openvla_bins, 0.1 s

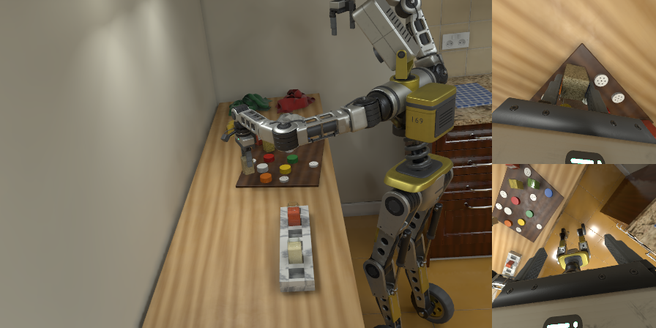R 406 -562 2011, 13 89 45, 74 -39 56, 110. L 6 -10 1951, 12 89 45, -33 -39 86, 43. Base. Camera 974, -13 -88 -45

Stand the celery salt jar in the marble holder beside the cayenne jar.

128 128 128 128 128 128 255 136 129 110 132 152 141 78 128 128 128
